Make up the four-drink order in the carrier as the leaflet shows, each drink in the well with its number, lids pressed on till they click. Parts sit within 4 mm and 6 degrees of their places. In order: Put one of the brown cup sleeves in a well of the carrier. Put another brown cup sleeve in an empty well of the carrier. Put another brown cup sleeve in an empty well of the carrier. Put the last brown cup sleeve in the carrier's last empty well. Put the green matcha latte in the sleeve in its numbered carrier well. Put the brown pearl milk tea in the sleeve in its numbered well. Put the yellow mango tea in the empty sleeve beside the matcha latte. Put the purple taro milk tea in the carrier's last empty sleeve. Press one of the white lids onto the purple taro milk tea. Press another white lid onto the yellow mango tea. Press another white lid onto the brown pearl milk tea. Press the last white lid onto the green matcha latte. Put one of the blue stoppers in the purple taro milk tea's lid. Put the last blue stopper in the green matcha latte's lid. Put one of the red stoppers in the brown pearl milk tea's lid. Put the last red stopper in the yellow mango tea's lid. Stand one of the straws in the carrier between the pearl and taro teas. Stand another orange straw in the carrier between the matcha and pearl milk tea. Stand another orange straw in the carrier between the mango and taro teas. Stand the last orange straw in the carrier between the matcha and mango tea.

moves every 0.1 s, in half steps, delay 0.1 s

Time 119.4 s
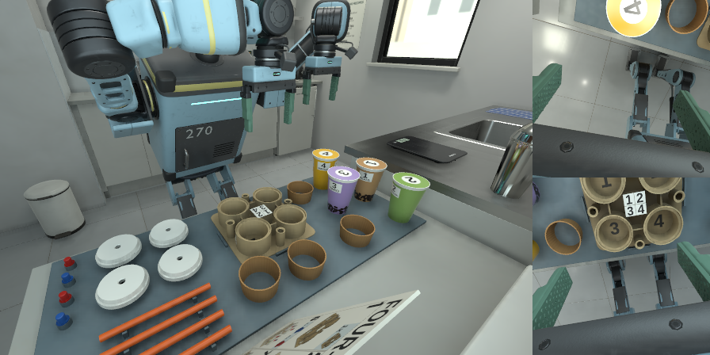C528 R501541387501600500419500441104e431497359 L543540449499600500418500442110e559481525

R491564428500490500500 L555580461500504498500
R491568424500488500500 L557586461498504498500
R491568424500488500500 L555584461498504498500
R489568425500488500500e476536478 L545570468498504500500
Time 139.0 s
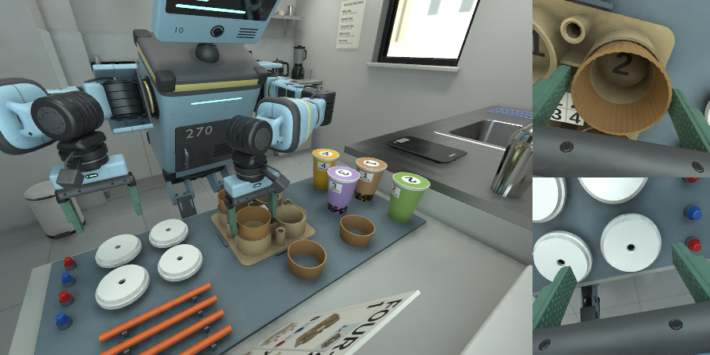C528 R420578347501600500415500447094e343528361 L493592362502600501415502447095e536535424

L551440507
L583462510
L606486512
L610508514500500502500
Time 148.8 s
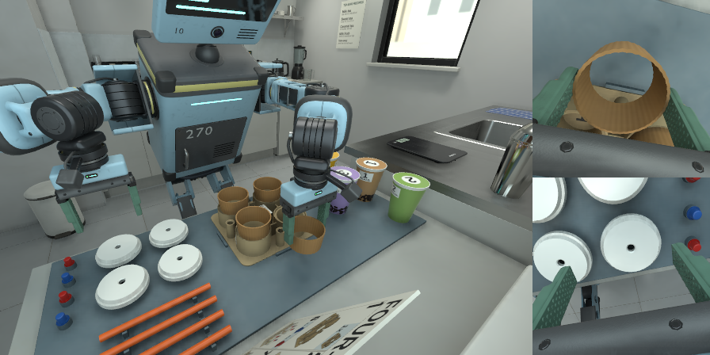C528 R420578347501600500415500447094e343528361 L521588351501600499415500447082e539534425

L484486590
L483496596502500500500
L484506584
L488514563
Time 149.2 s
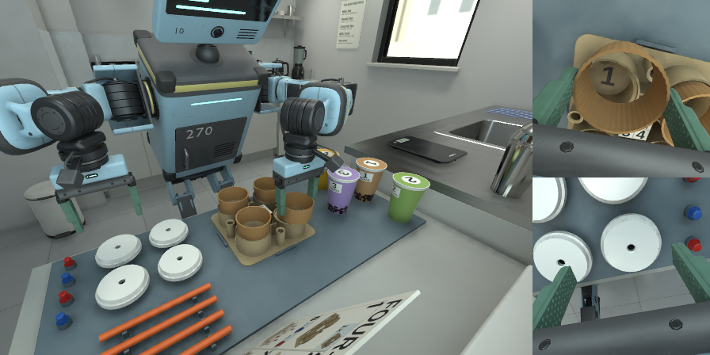C528 R420578347501600500415500447094e343528361 L518585371501600499415500447082e554532436

L493514535
L497508512
L500504502500500500500
hold
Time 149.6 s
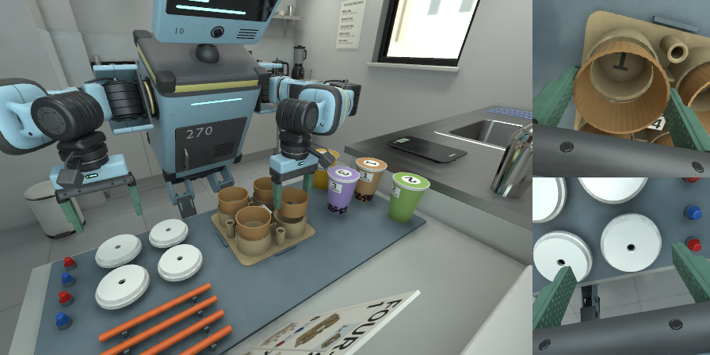C528 R420578347501600500415500447094e343528361 L517587377500600500415500447082e559533441

hold
L498506500
L496516502502500500500
L494522503
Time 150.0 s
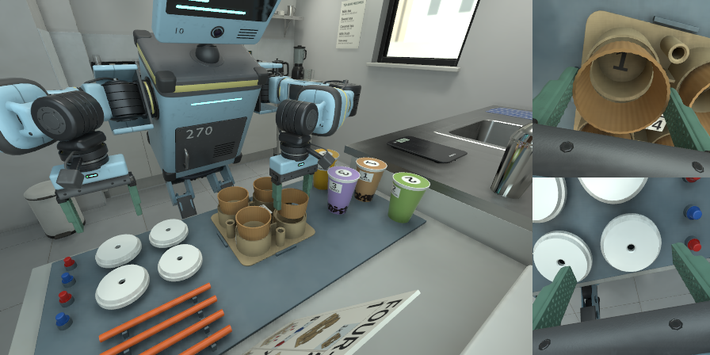C528 R420578347501600500415500447094e343528361 L517587377500600499415500447082e559533441

L498522500502500500513
L500516500
hold
hold
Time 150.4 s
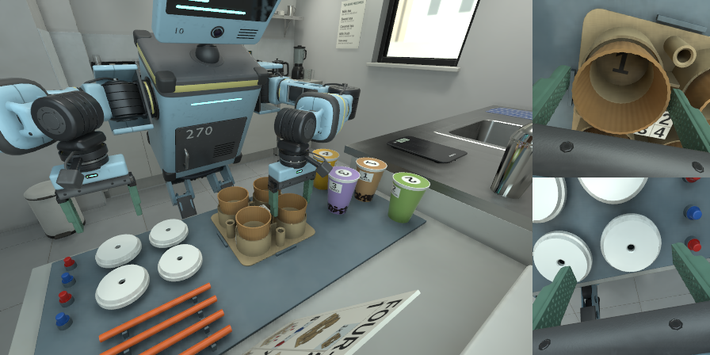C528 R420578347501600500415500447094e343528361 L516592378500600501415501447095e559535441

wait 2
L504470500
L510442503
L533424507
L555424513500500502514e525458530
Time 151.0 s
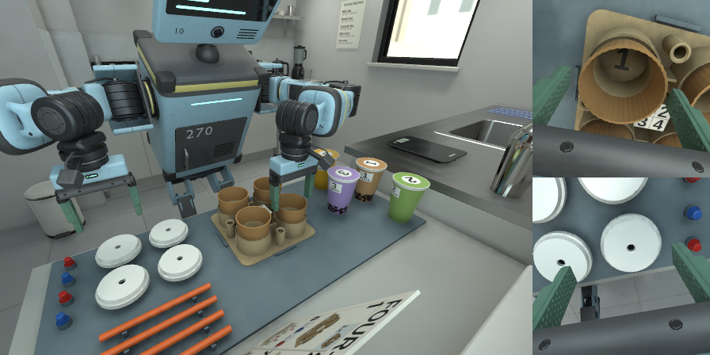C528 R420578347501600500415500447094e343528361 L517586378500600501415501447095e559532441

L582440515e532462541
L598466519e534480545
L606482520
L606490520
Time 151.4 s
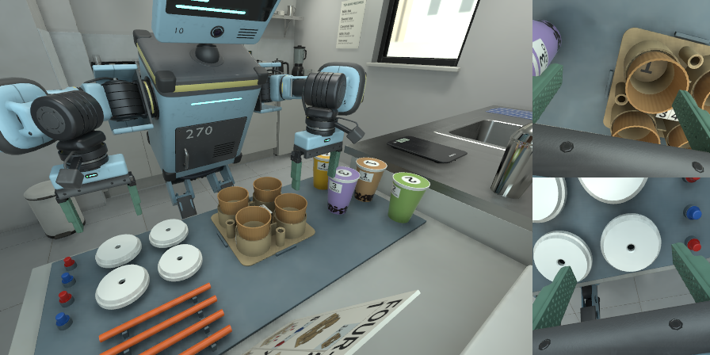C528 R420578347501600500415500447094e343528361 L533573381499600501415500447109e566525450

L606492520
L606494522
L606494522
L606492520
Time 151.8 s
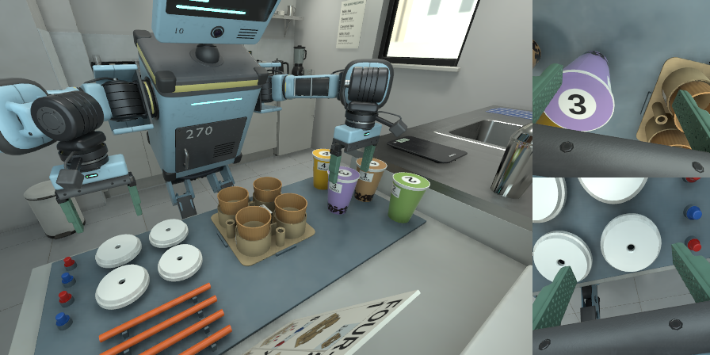C528 R420578347501600500415500447094e343528361 L553572385499600500415500447109e572526459

L606492520
L606492520
L604492521
L600494519
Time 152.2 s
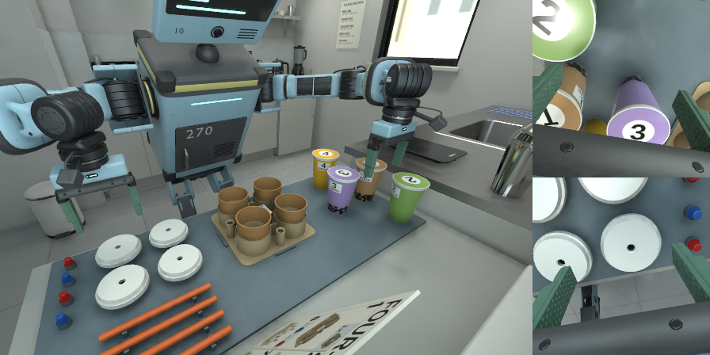C528 R420578347501600500415500447094e343528361 L579570390499600500415500447109e575526465

L578506515
L553514509
L526512504
hold
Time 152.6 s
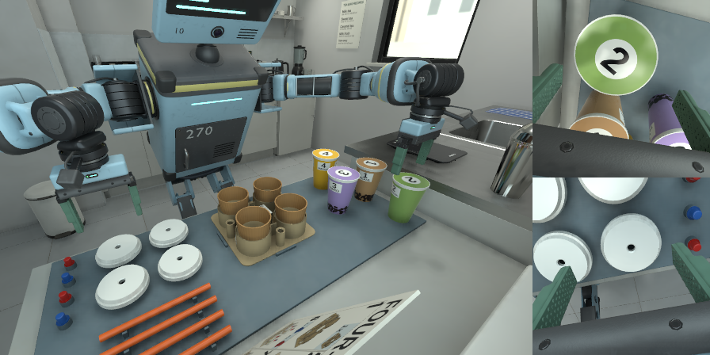C528 R420578347501600500415500447094e343528361 L596570393500600500415500447109e575526466

hold
hold
L503524494498500500500
L509548489
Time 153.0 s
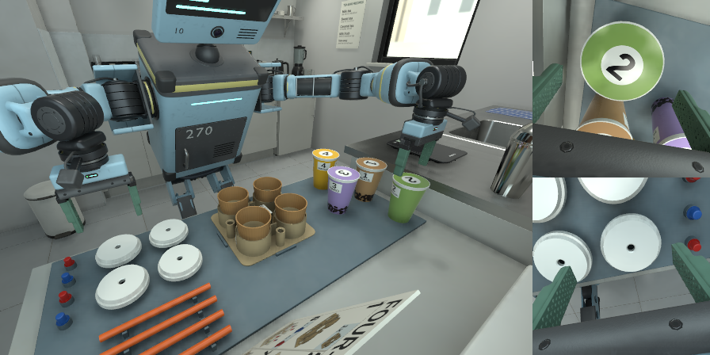C528 R420578347501600500415500447094e343528361 L597571393500600500415500447109e575526466

L507558489
L503548494
L500528500
L500510502
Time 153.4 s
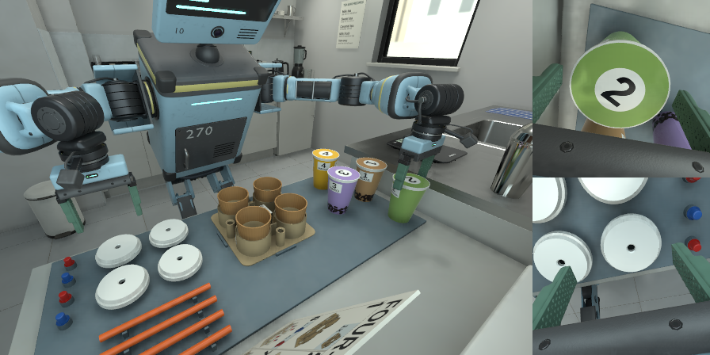C528 R420578347501600500415500447094e343528361 L598581391500600500415500447109e575531464

hold
L500500500500500500471
hold
hold
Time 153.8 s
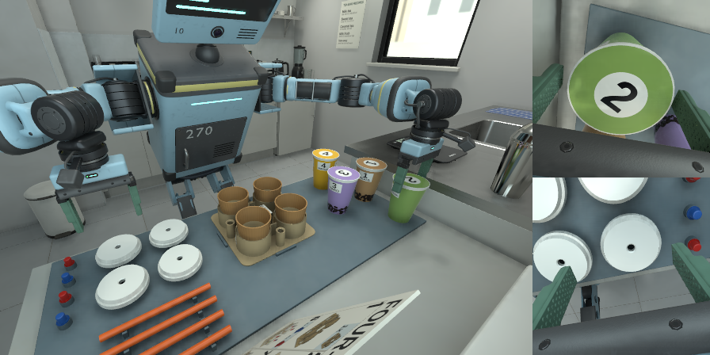C528 R420578347501600500415500447094e343528361 L598583391500600500415500447100e575532465

hold
hold
hold
L500470500
L500440500
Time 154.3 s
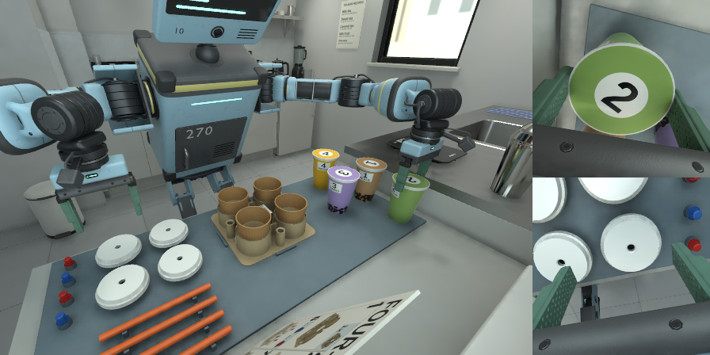C528 R420578347501600500415500447094e343528361 L599583392500600499415500447089e575532465

L498406498
L496392500
L492384499
L482392496
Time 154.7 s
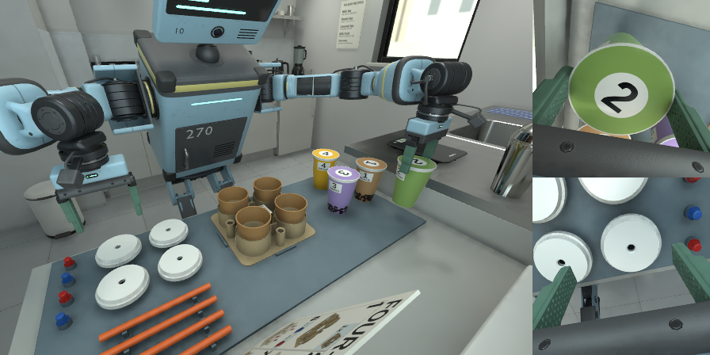C528 R420578347501600500415500447094e343528361 L598566391500600500415500447089e574524463

L455412488e483448488
L426434481e485462493
L407464476e489478493
L397490471e489482491
